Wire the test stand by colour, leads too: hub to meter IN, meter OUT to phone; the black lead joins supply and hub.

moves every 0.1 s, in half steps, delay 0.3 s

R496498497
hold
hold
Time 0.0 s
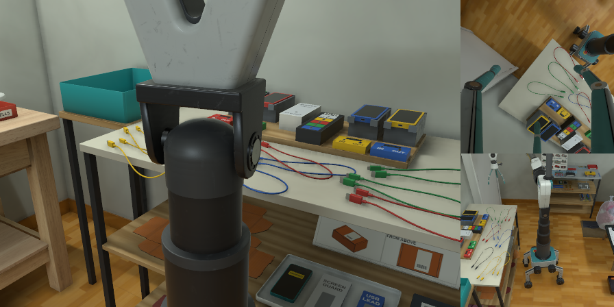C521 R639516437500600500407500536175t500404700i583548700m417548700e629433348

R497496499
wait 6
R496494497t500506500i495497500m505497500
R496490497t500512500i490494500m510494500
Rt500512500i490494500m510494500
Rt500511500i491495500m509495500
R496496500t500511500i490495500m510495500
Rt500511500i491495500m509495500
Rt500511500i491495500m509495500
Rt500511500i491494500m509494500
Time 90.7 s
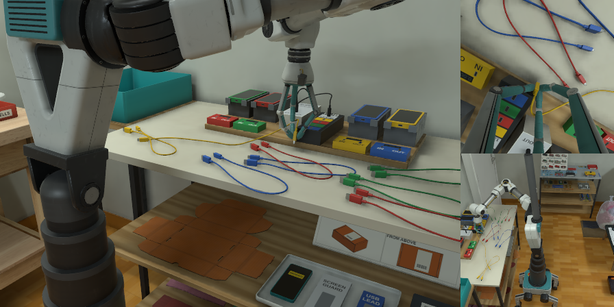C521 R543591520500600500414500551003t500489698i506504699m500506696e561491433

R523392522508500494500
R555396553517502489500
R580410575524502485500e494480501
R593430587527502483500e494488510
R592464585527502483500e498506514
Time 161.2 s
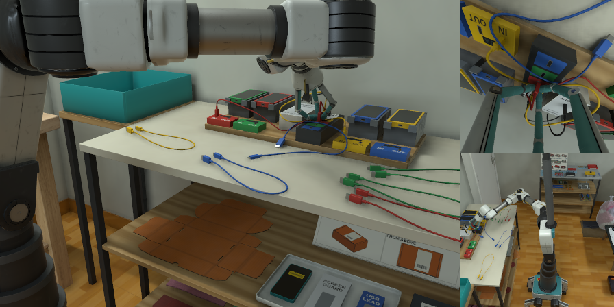C521 R563582536536579549423495564003t500490698i505505697m498505696e539513409

hold
hold
hold
R496520497497510504500
R495522498497516504500
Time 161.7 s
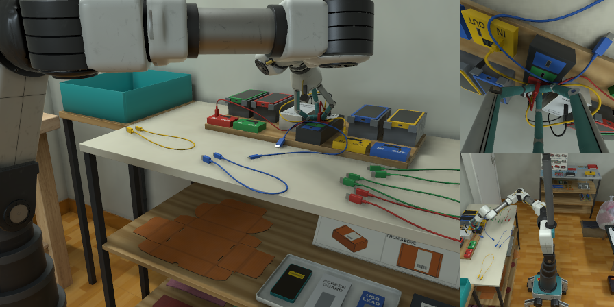C521 R563582536538579549426495567002t500490697i505505697m498505696e539513410

R495522498496520502500
R495522498496518502500t500532485
R495522496496506502500
R497520495496492502500
R498518492498484501500
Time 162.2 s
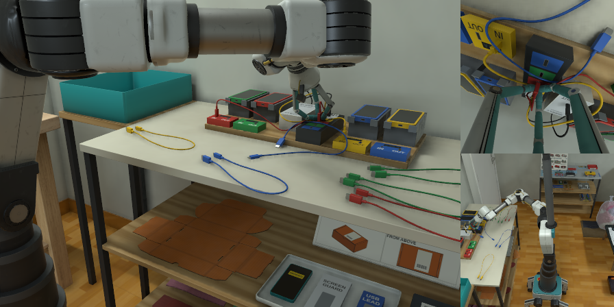C521 R563582536542579545432494573003t500490697i505505697m499505696e539513413

R498518492498482501500
R498520492496480502500
R499518494496480502500t500531486
R499518494496480502500
R497518495498484501500
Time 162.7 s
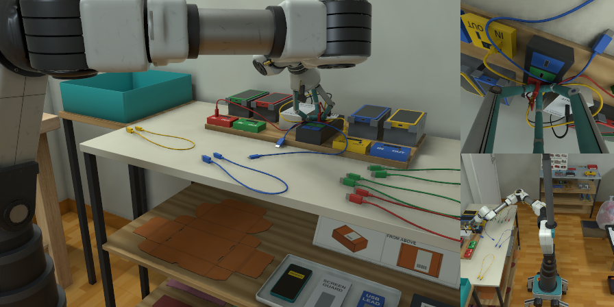C521 R563583536539579547428495569003t500490697i505505697m499506696e539513411

R495518496499496503500
R495518498499510503500
R495518498496516502500
R495518498496518502500
hold
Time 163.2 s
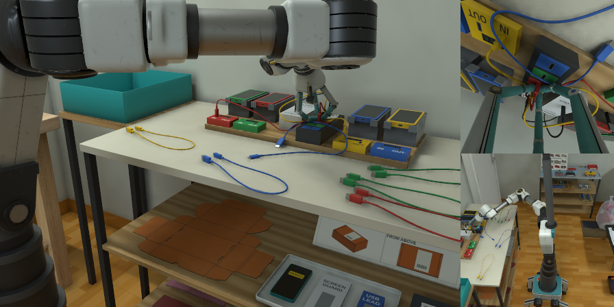C521 R563583536533579552420495560002t500490697i505505697m498506696e540513407

R495516496498506501500
R495516496
hold
hold
R495518496
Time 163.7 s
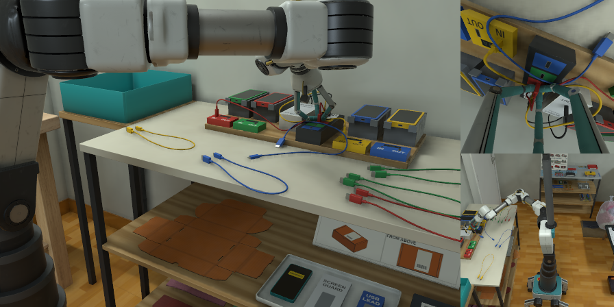C521 R563583536538579548426495567003t500490697i505505697m498506696e539514410

R495520496e499500503
hold
hold
R496512497
R496506497
R496504497
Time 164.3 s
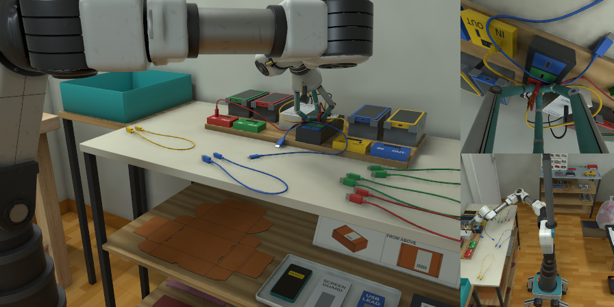C521 R563583536538579548426495567003t500490697i505505697m498506696e539513410

hold
R496502497t500522491i475484486m522483487
Rt500505498i495495497m502494498
R496502497t500493502i509503502m487502503
R496500497m487502503
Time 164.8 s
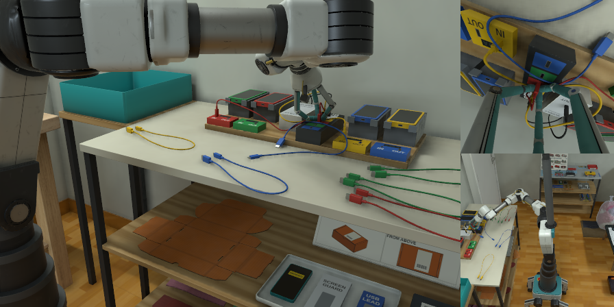C521 R563583536538579548426495567003t500490697i505505697m499506696e539512410

R498490496t500489502i512505502m484505503
R498478496t500490502i513506503
R496460497i512506502m496503500
R494446497t500497500i510505501m497501500
R492426493t500497499i504502500m496502500
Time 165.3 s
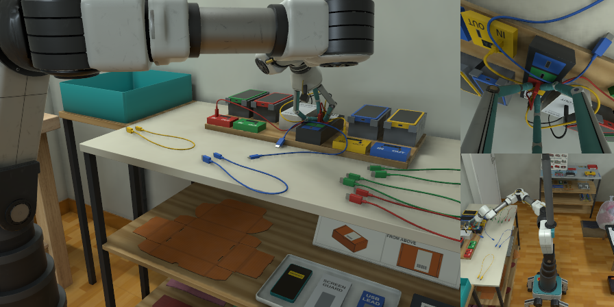C521 R563582536537580547426495567024t500480699i513508698m483510699e539512410

R490414489i501500499
R489414488t500499500i499499500e501464488
R489426488i499500500
R494452492
R495476496
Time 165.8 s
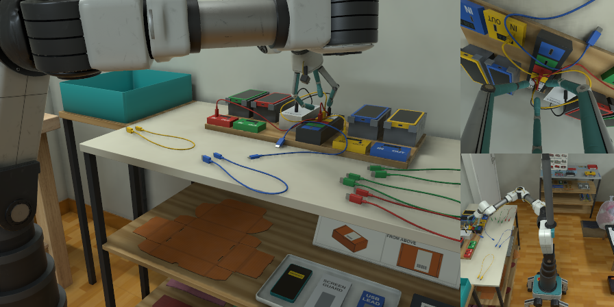C521 R562569534537580548426495567041t500473699i524513699m477513699e539508408

hold
hold
hold
hold
R513502473497510511500t500506500i496497500m504498500
R531506443494522523500
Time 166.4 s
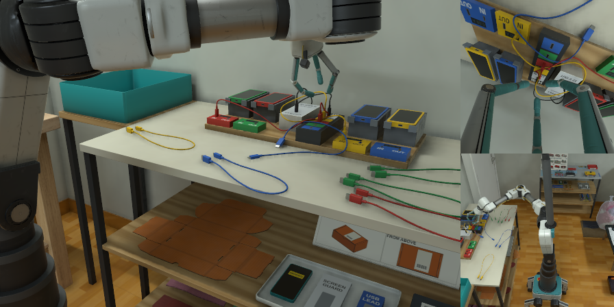C521 R562561533537580547426495567041t500473700i523514700m477513699e539503407

R549508409493534533500t500506500i496497500m504498500
R560512390489542540500t500501500i499500500m501500500
R566516380486546541500t500509497i489494497m510494497e504494446
R568518379483548541500t500501500i498499500m501499500
R566522380481550537500t500505498i494496498m506496498
R566530380480552535500t500496502i503502502m497502502
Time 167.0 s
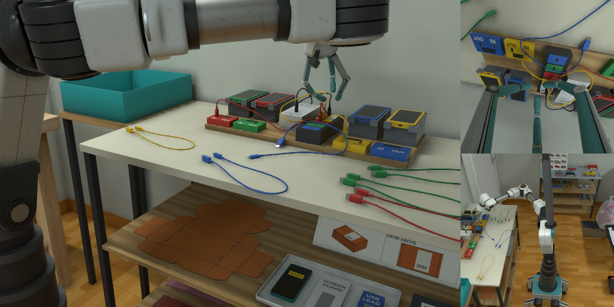C521 R570564516529589536444485581029t500480700i519511699m481511699e540503397

R564542385478554532500t500497501
R562552391476554531500i503502501
R554558404475550526500e500508518
R542562421477542521500
R528558445482532514500
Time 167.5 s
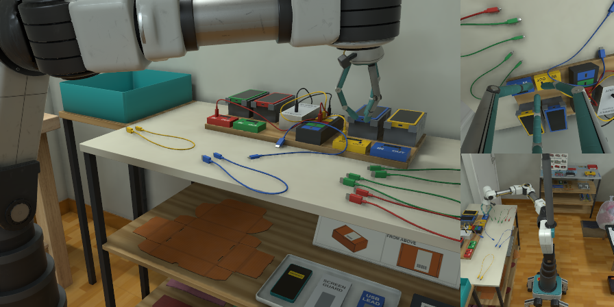C521 R582571491514597518480485597023t500482700i515509700m484509699e540503391

R516552467489522508500
R506532486493512504500
R499514494
hold
hold
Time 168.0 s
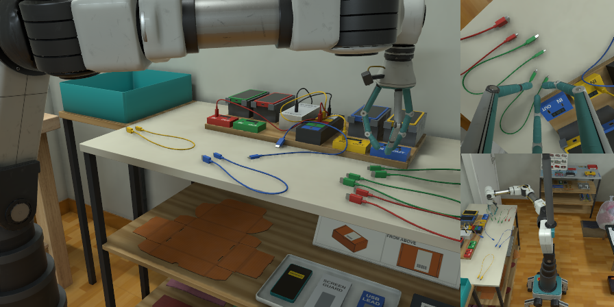C521 R591584474501600501511499599025t500481700i516509699m484509700e541506394

hold
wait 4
R496496502
hold
R496496500
hold
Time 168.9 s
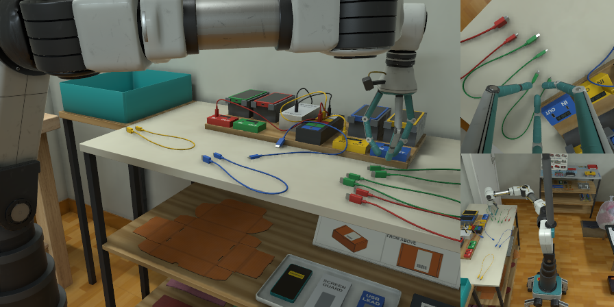C521 R591587473500600500513500599025t500481700i516509699m484510700e541507395

hold
hold
R488522490500496500500
R480544483500492500500
R480558483
R487552489502494499500
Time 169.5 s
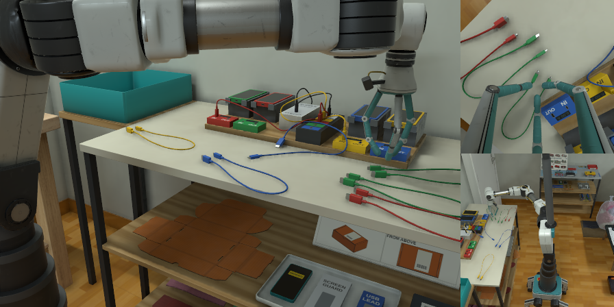C521 R590587473500600500513500599025t500481700i516509699m484510700e541507395

R493534495
hold
hold
hold
Rt500503500i498499500m503498500
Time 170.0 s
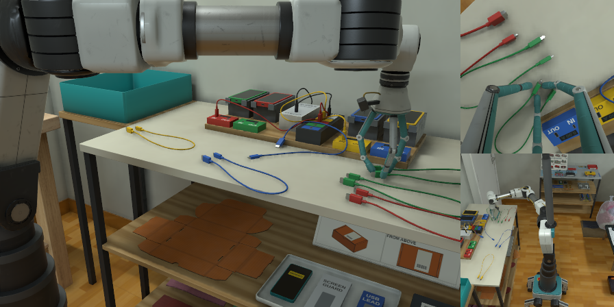C521 R588597471500600500509500600025t500481700i516509699m484510700e541511391

Rt500505500i496498500m505497500
Rt500505500
Rt500505500i496498500m505497500
Rt500505500i496498500m505497500
Rt500501500i496497500m505497500
Ri496497500m500500499
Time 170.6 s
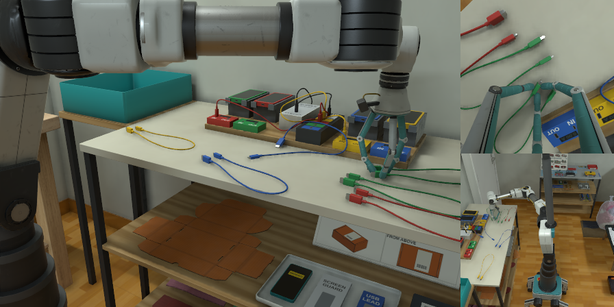C521 R588598471500600500509500600015t500486700i513507699m488507700e541511391

Rt500500499i495497500
Ri495497499
Ri495496499
Rt500503499i497497498m502498499
Rt500508498i493495497m507495498
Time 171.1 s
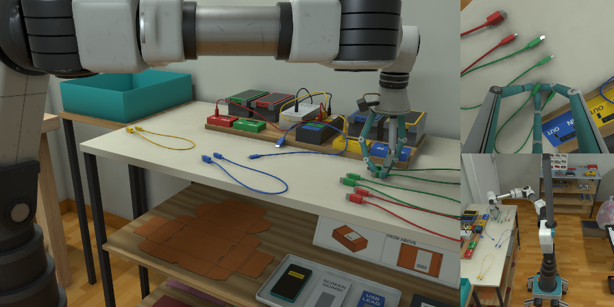C521 R588597471500600500509500600011t500486700i507505700m490507699e541511391

Rt500509497i493494496m508495497
hold
Ri494493497m504496498
Rt500507498i495493497
Ri495492497
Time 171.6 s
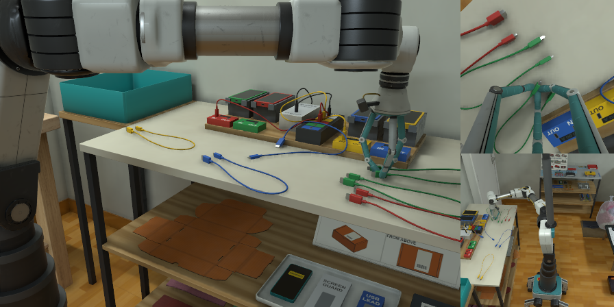C521 R588598471500600500509500600006t500487699i505505699m494505698e541511391

hold
R496490500t500510497i493491497m506494498
R489460506500492500500t500516494i486487493m512490494e500484504
R482424516500482500500t500519493i482484491m516487492e499474507
R460394539500468500500i483484490e499462523
R438382562500454500500
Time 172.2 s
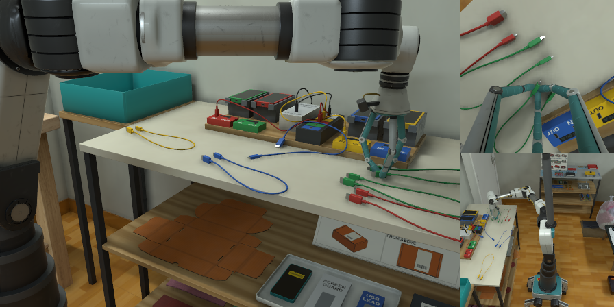C521 R588597471500600500508500600005t500487699i504505699m494505698e541510391

R415390583500442500500t500518493
R404406593498436501500
R394432603498434501500
R388458610500434500500i485483491e486480589
R383488613500434500500e481488593
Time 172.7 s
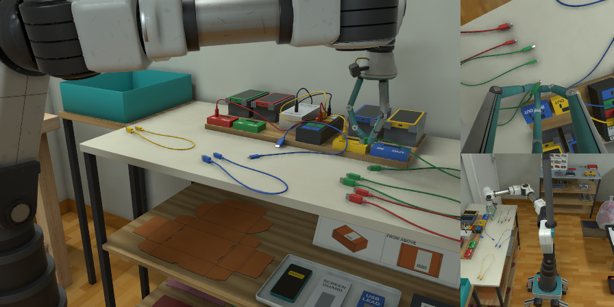C521 R579577481500600501483499598004t500488699i503504699m494504698e540503396

R386510614500434500500e477498598
R395532605501438502500e476512592
R408548591501444502500i485483491m514487492e476522583
R435556561503458501500
R461554534502472499500
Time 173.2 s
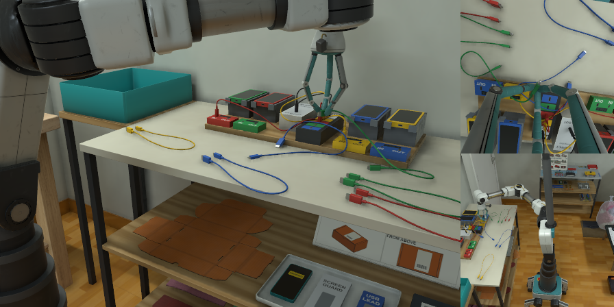C521 R553570508500600500433500574004t500487699i504504699m495504698e536499419

R481538512502484499500i486482491
hold
R496502500
hold
hold
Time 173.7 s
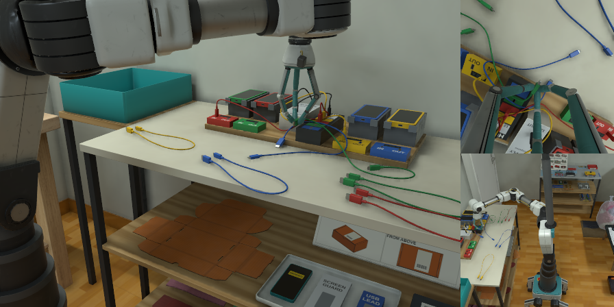C521 R543581519500600500416500555004t500487699i504503699m495503698e534503427

Ri487482491m513488493
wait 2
R497510499
R497524499499500498500
R497532499
R496530500i488482491m512488493
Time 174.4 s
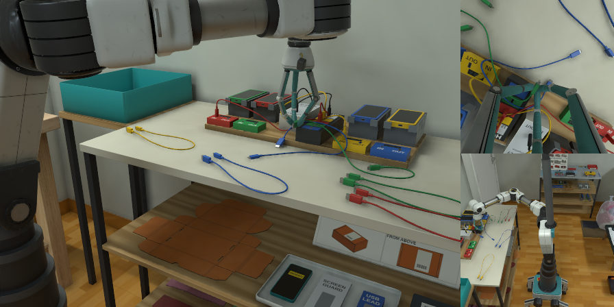C521 R543581519500600500416499554004t500487699i504503699m495503698e534504427

R496526502
R500528504i480488489m517490492
R504528507
R504518507
R501508506
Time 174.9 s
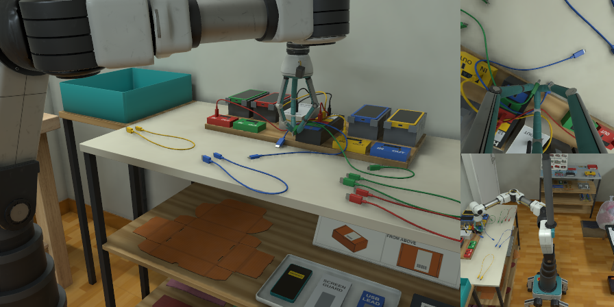C521 R542587519500600500416500554003t500486699i504502699m496502697e534507427

R500502504
hold
hold
hold
hold
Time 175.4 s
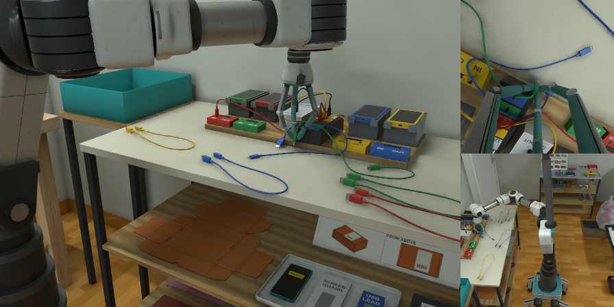C521 R543592520500600500416500554003t500487699i504504698m496504697e534509429

hold
R497494499t500527489i471482483m526484486
R494480492t500532486i465478478m532480481
R488462486i464478477m532480480e505480488
R490434485t500532486e504468487
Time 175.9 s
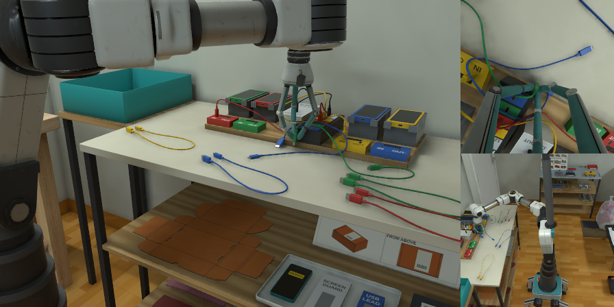C521 R543592520500600500416500554003t500487699i504504698m496504697e534509429

R492412489e502462490
R499390498505500497500e502458486
R512380505512500494500e503458480
R537386519522500486500e505464475
R563410530529500482500e507476469
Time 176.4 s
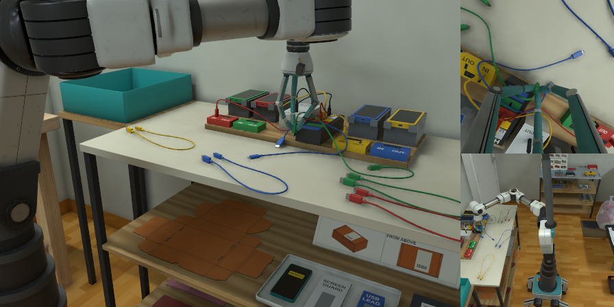C521 R542580518500600500416500554002t500488698i503504698m496504697e535502426

R574460538531500482500
R571508537527500483500
R547540525520500487500
R523548513513500491500
R504534503
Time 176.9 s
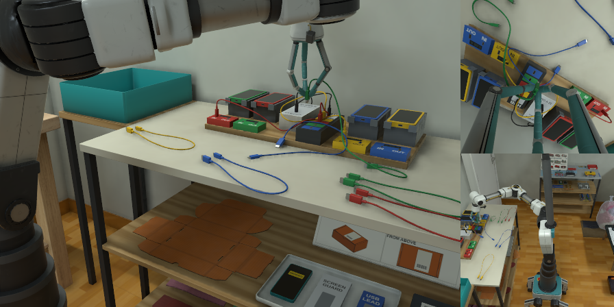C521 R552562524510598516416500554002t500488698i503504698m496504697e536497421

hold
hold
R497498499502500499500
hold
hold
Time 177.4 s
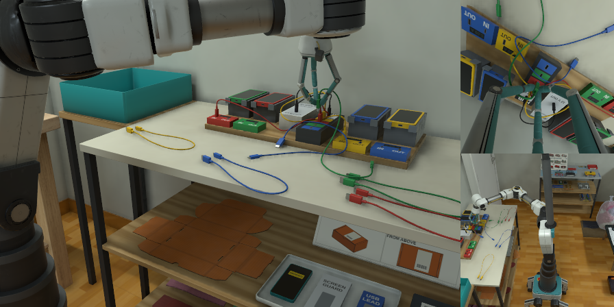C521 R559569528516595525416500554002t500488698i503504698m496504697e537502417

hold
hold
hold
hold
hold
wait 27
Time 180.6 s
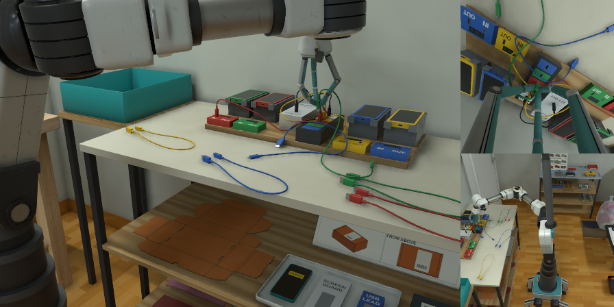C521 R559569528516595526416500554002t500488698i503504698m496504697e537502417

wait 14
R495500498
R487516489496492502500
R479532482491486505500
R481540481491486505500
R486538487495490503500
R495528498
R503516510
R507506517
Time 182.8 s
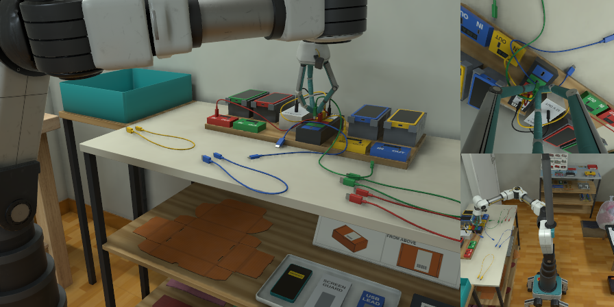C521 R557575525512596523412500548002t500489698i503504698m496504697e538504417

R507502519
R505500513
R501498506
R498496501500500500500e498496505
R497496499
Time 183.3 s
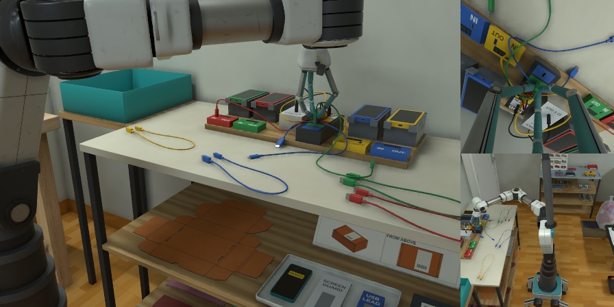C521 R558579528512597523412500547002t500489698i503504698m496504697e537506420

hold
hold
hold
hold
R496498497502498499500
R496500497
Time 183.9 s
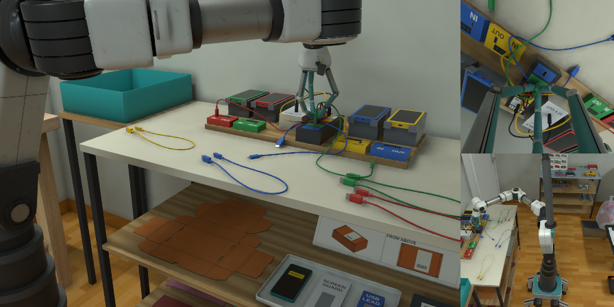C521 R558579528512597523412499547002t500489698i503504698m496504697e537505420

R496504497
R497506499
R497506499
R497504499
hold
hold
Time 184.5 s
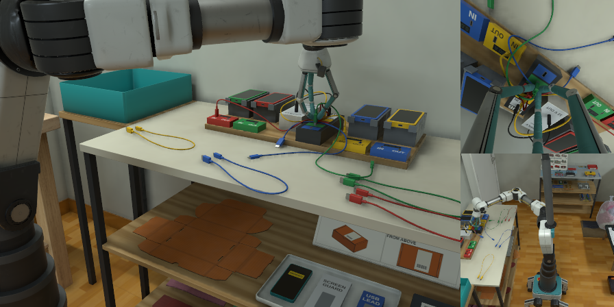C521 R558580528512596524411499546002t500489698i503504698m496504697e537506419

R497506499
R497508499
R496510497498502501500
R496512497
hold
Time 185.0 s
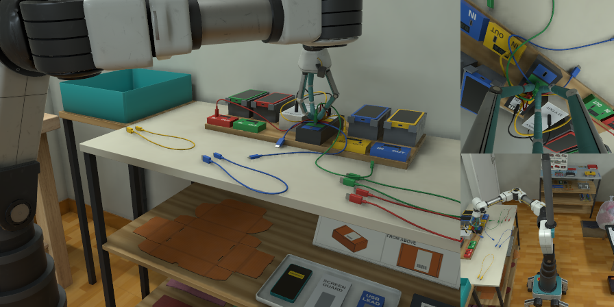C521 R558580528512596524411499546002t500489698i503504698m496504697e537506419

Ri465477477
hold
hold
R496510497500508500500
R495510498500516500500
R495508498499520498500
